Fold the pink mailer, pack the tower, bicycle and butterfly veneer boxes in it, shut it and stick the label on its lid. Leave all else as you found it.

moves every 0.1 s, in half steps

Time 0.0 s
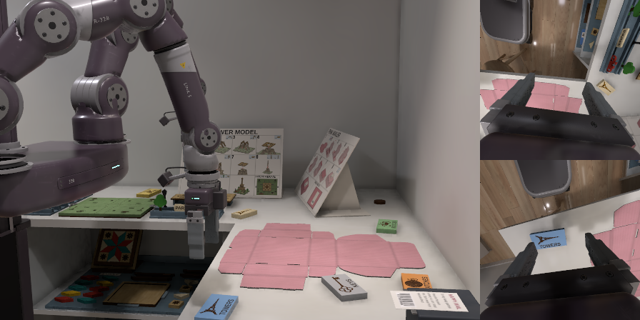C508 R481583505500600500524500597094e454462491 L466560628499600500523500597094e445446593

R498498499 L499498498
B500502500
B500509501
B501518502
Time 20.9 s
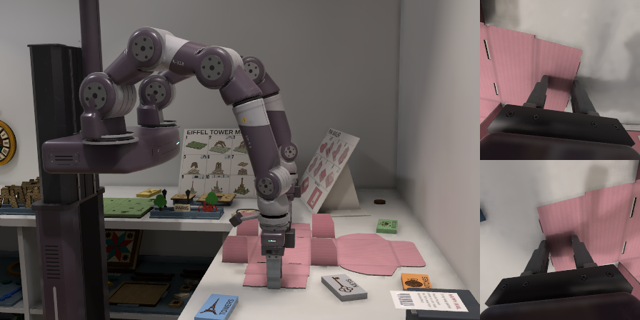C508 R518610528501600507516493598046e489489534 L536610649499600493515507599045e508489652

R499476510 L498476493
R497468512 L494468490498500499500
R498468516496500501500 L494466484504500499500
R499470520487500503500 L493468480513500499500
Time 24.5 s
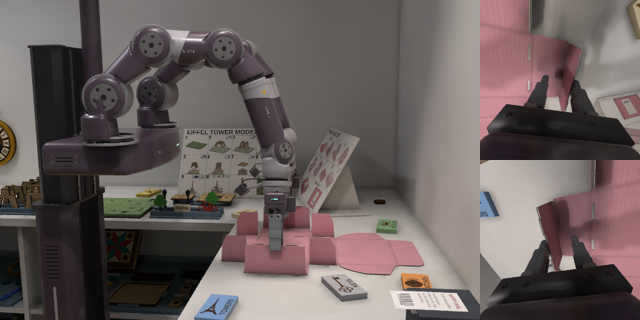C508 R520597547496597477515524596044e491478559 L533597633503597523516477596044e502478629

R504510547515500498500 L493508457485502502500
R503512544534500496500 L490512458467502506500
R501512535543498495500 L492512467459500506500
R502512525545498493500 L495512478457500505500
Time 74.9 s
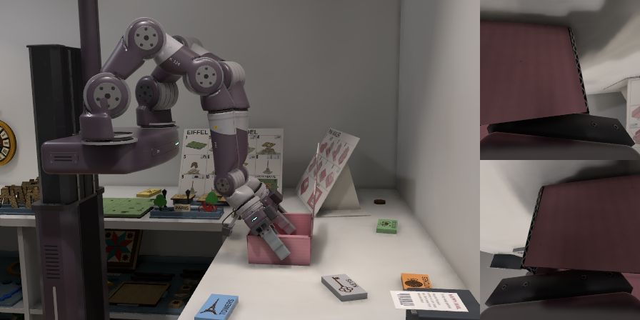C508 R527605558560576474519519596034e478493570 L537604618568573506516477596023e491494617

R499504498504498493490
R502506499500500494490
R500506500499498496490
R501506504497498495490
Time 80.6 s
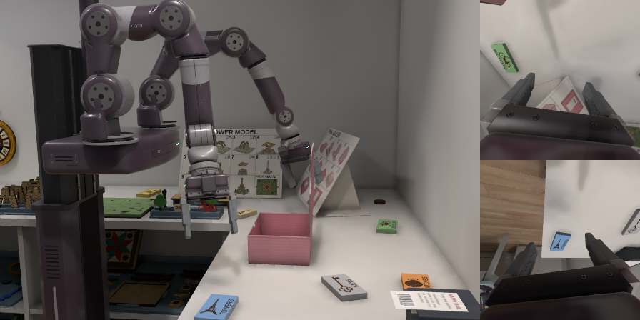C508 R482582528509590458598499521094e464462554 L553580660531595503424523561094e496467654

R413528475520562503500e494504474 L534506511488464536500e555532510
R446518486512538503500e495508472 L534508505489454528500
R481506495504512501500e501504490 L534510505493446519500
R494500500500502500500e502502499 L530510506512454511500
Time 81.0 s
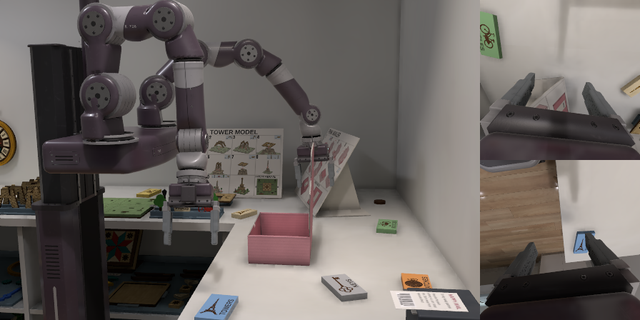C508 R471586525497594466600500492094e462463548 L561582662508600501405508529094e506476656

Re504500499 L526508505528470505500
L516506502525484500500
L506500500515492500500
L500498500
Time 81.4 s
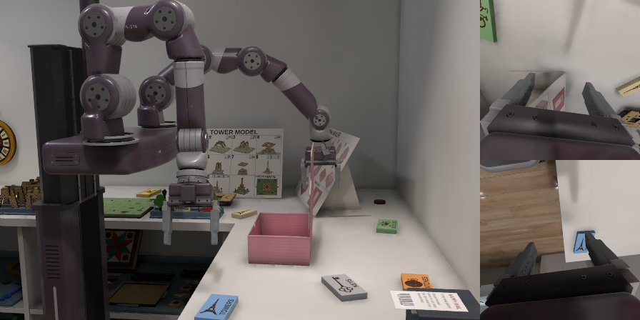C508 R470586525497594466600500491094e462463548 L565583663504598518401501514094e510481651

hold
L498500499
R498500499
hold
hold
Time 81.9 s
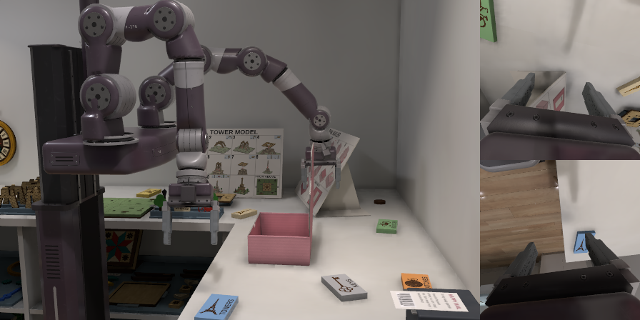C508 R470586525497594466600500491094e462463548 L565583663504598519401502514094e510482650

R497500497 L496498501
L494498500
hold
hold
hold
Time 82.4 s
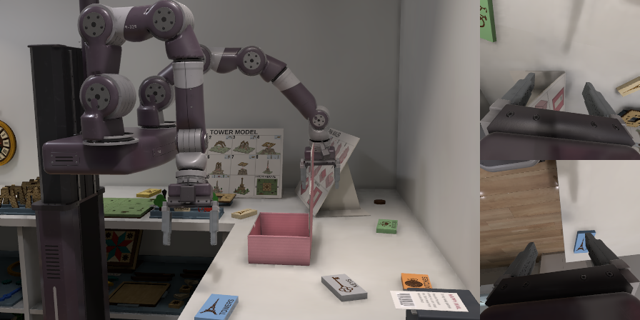C508 R470586525497594466600500491094e462463548 L564583663504598519401502514094e509481650

B503500498
B513500492
L500498500 B527500483
B540500474
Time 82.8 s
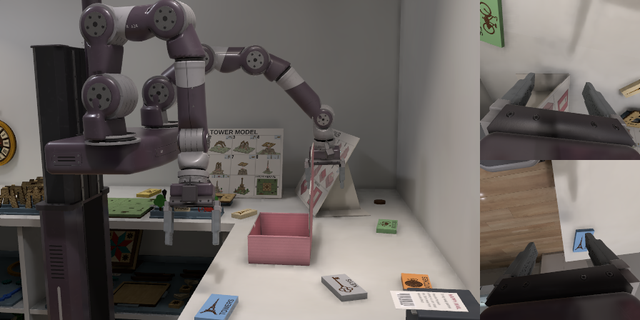C508 R472586523497594466599499489094e466463545 L570582658505598518401502517094e516481647

B548499468
R505502497 B552499466
B550499467
B544499471
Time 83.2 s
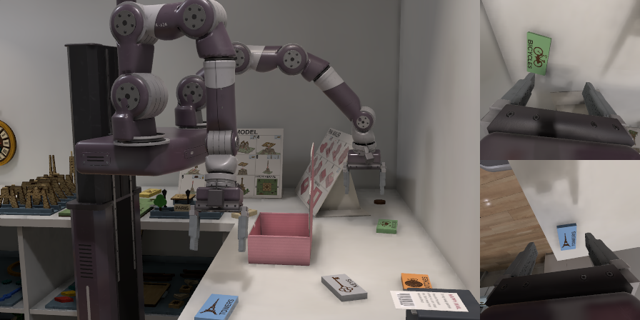C508 R487586513493594466598500479094e482463537 L598584638506598518404501527094e541481633

B533499478
B519500488
hold
hold
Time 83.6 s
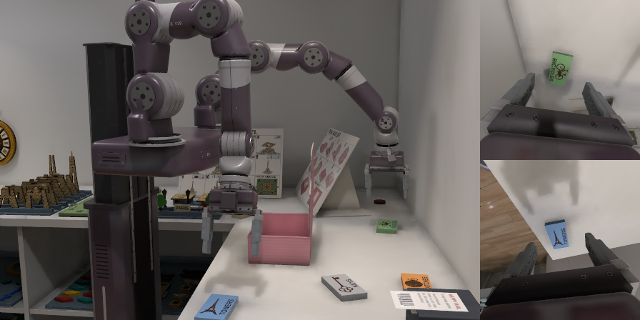C508 R492586508491594467597500475094e487463532 L609583628507598518405501531094e552480626

hold
hold
hold
hold
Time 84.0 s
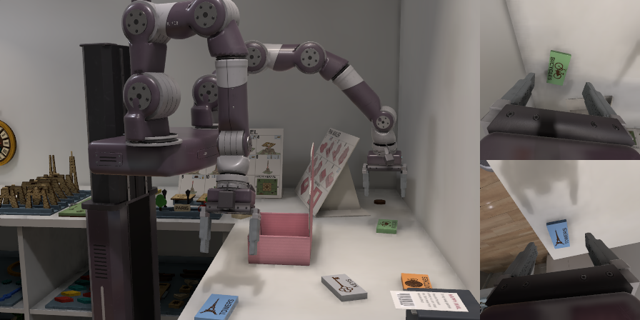C508 R492586509491594467597500475094e488463532 L608583629507598518405501531094e552481626

hold
hold
hold
hold
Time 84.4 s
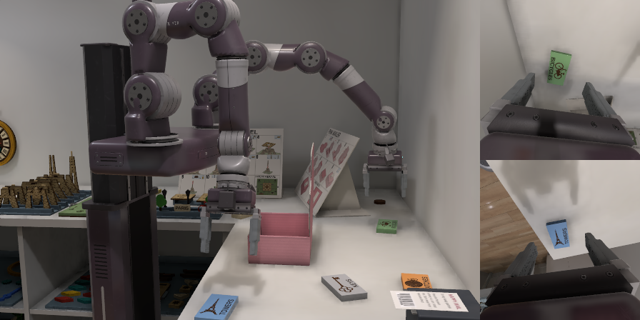C508 R492586509491594467597500475094e488463532 L608583629507598518405502531094e551481626

R487534470500500500486 L506542510499502502486
R474568442 L511582521
R469578436e494576436 L512594524499502502500e513550507
R472574443 L513584522498504499500
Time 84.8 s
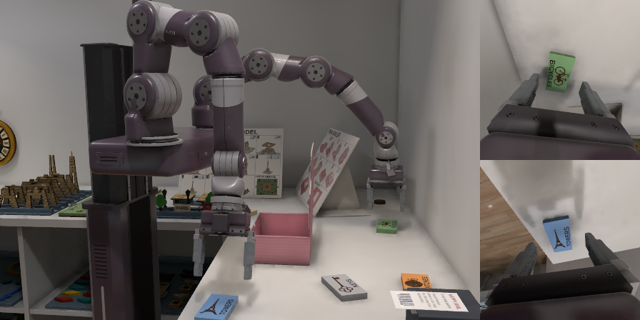C508 R488598499491594467597500475094e487474523 L610597632506598517405500532080e556492628

R479566453e506566444 L510574523
R486552467498500499500 L505558522500500500500
R492530483 L503530513
hold
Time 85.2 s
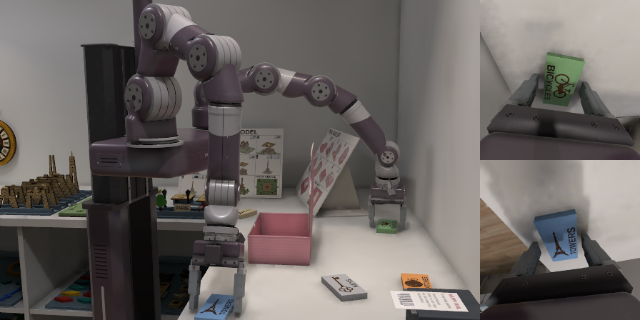C508 R485609492491594467597500475080e487486514 L612609636505598517405499533080e558505630

hold
R498500499500500500490 L498498499500500500490
Re503500497 Le489514501
hold
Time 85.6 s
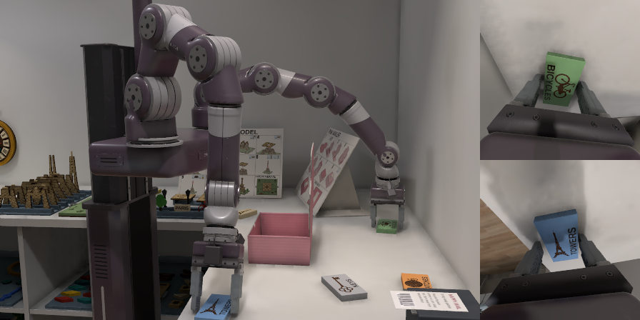C508 R485610492491594467597500475070e487486514 L612609636505598516405500533070e557506630

L498498501
hold
hold
R498500501500500500485 L498498499500500500485
hold
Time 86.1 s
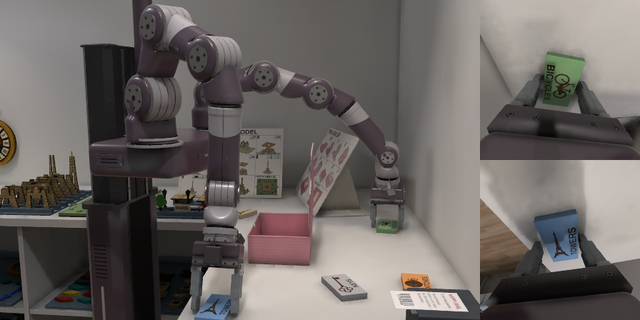C508 R485610492491594467597500475070e487486514 L612610636505598517406500533059e557506630

hold
hold
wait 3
R500446500 L500450500
R506396500499498498500 L498402499500504500500
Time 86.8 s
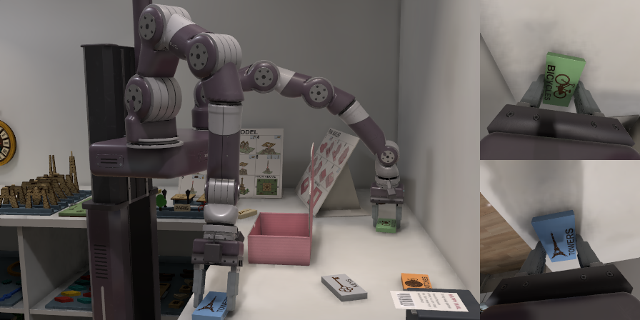C508 R484608492491594467597501475057e487481514 L611609636505598517405499533057e557503630

R530392504501482498500 L488386499498518501500
R561412506501464498500 L478396496497532503500
R593446508499450489500 L475418493496546507500
R615476509499438479500 L471442490496556509500
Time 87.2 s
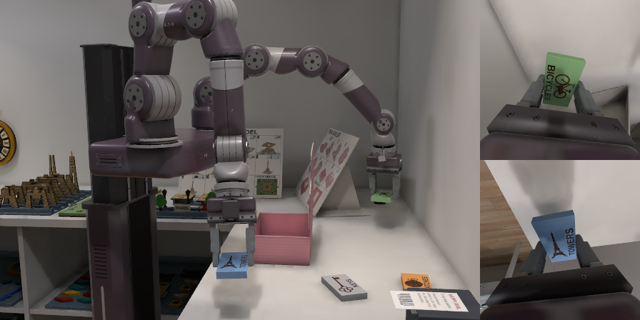C508 R498587493503594466600496498057e486464521 L609584635507599513415499553057e552482631

R623488512502434476500 L468456489496560509500
R621488513503436480500 L466462489496560507500
R614488513502434492500e508520508 L465464491496560507500
R612490515498432506500 L467464491496560509500
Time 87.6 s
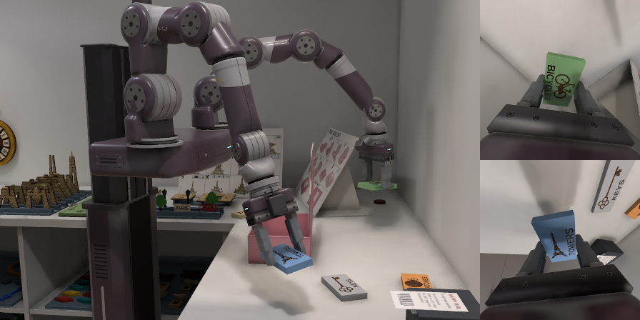C508 R524585495530592476588484545057e484468525 L602576633506600507447497585057e548471632

R610492514496434515500 L470466490496558509500
R606492513495436519500 L470470490496556507500
R602488512490438514500 L469468492496554507500
R598488513485442502500 L469468494496550507500
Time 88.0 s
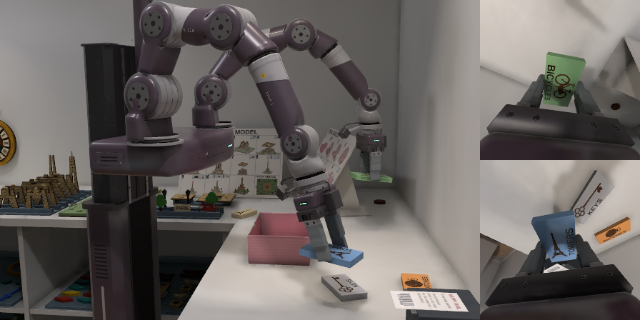C508 R548584497527595486558496581057e497471523 L596569631503600502488498599057e544463633

R570492510488460497500 L476478496497536505500
R536494505495478497500 L486488496497520503500
R516496502497490497500
hold
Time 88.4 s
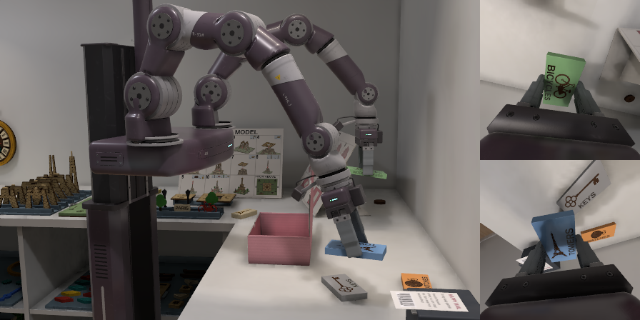C508 R558583498531594486540500592057e501473524 L593566630500600500506500600057e542461633

R498498499501500498500
hold
hold
hold
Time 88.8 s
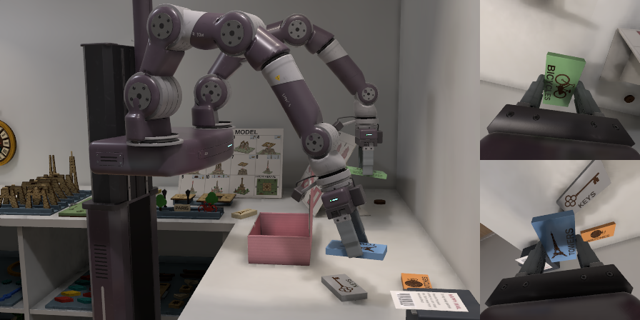C508 R558583498531594486540500592057e501473524 L593566630500600500506500600057e542461633

B495500502
B483501505
R495496503 B470502510
B458502514
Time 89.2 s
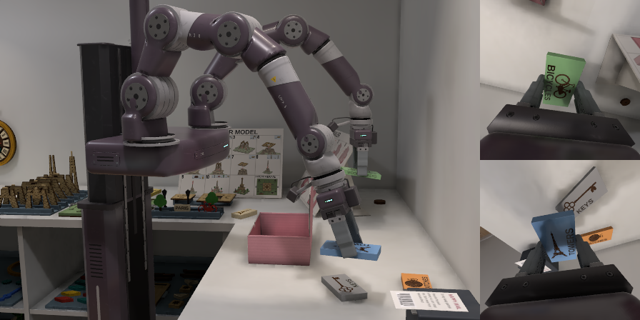C508 R556584501531594487539500592057e496473528 L589567633500600500505500600057e535461637

B448502517
B441502519
B439503520
B440503520
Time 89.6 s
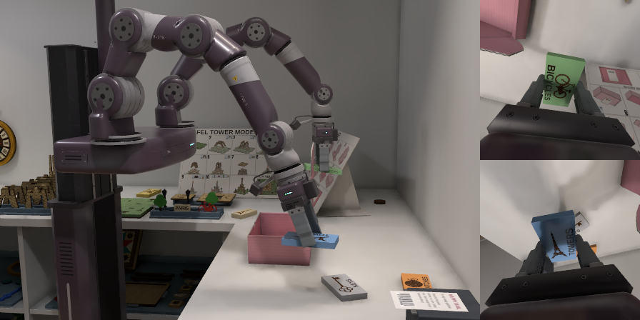C508 R537583515532594488534500594057e476473539 L564566649500600500499500600057e509461650

B443502519
B450502517
B459502513
B471501509
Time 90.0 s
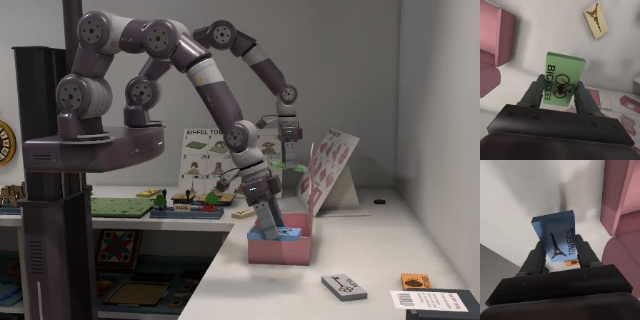C508 R518583529533594490528500596057e459473548 L536566664500600500493500600057e486461661

B485500505
hold
hold
L502500499
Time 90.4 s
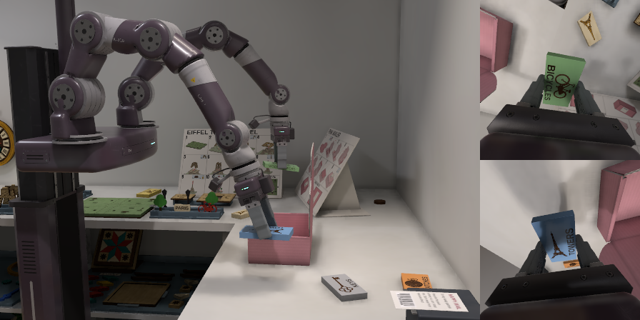C508 R515583531533594491528500596057e456473549 L533566666500600500492500600057e482461662

hold
hold
hold
hold
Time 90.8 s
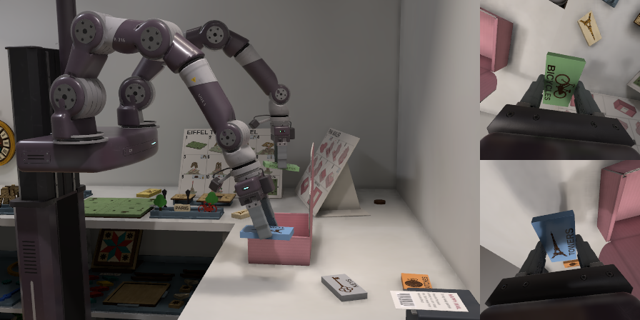C508 R515583531533594491528500596057e455473549 L532566666500600500492500600057e482461662

hold
hold
hold
R502498546500498500500 L496526451501510490500
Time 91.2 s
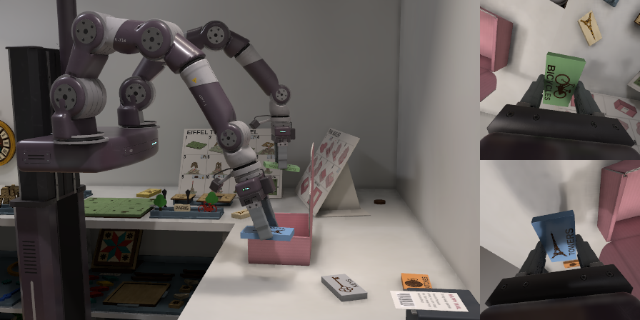C508 R515583531533594491528500596057e456473549 L533566666500600500492500600057e482461662

R509498591500494500500 L497558400501522482500
R513500609500492500500 L498568382500526477500
R513500609500494500500 L496562387498524477500
R512498611501494498500 L495538431498514485500
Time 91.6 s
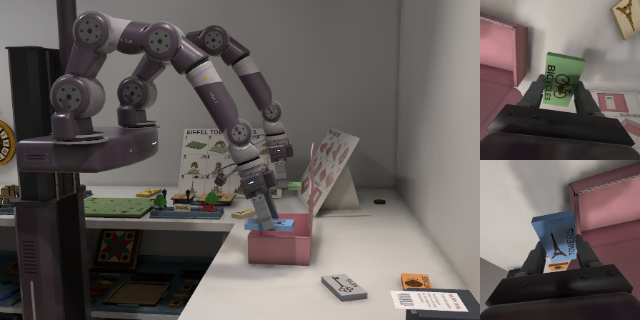C508 R518583552533594492523500597057e456474561 L533580643515599499509500600057e483467649

R512498611501492498500 L496512476
R511500606500492500500 L497500497499502498500
R508500595502494501500
R506498564
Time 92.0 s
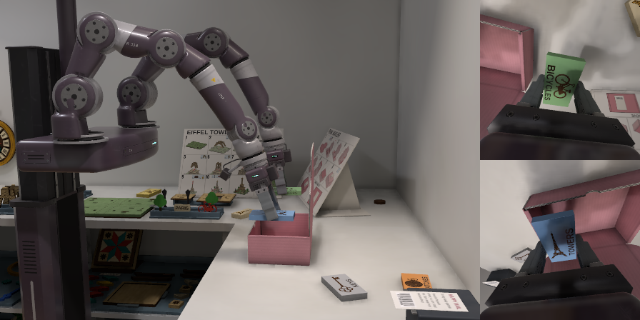C508 R521584572533594493519501598057e456477573 L532581640517598498512500599057e483467648

R503498530502498499500
R499500510
hold
hold
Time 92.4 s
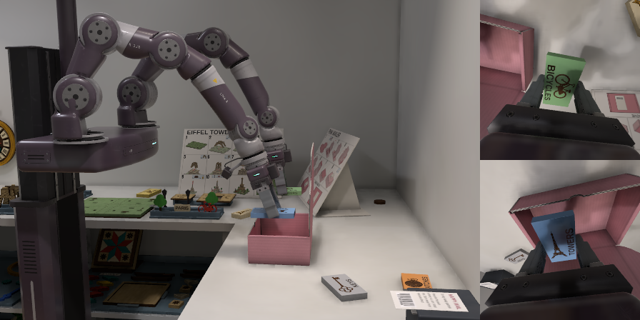C508 R522584579534594494517500598057e456477575 L532581640518598498512500599057e483467648

hold
R516522500
R533546500500502500500
R527562501
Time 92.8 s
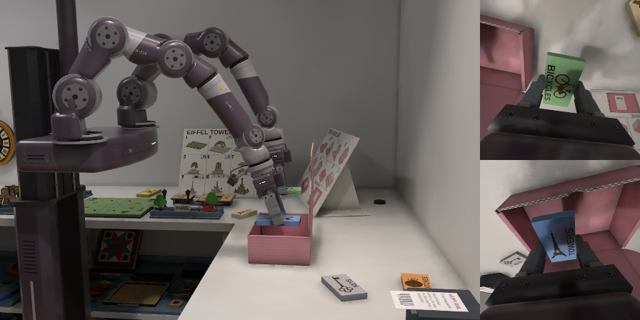C508 R527591579533594494518500598057e460483575 L532581640518598498512500599057e483467648

R513566499
R502566499
R498562499 L496496499
R498550499
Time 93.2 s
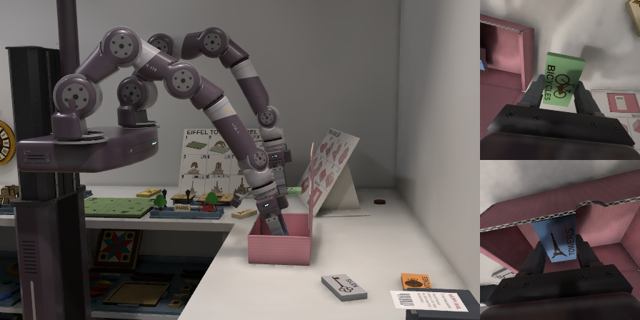C508 R527605579533594494518500598057e464495576 L532581640518598498512500599057e482467648

R498534499
R498516499
R498504499500500500510
hold
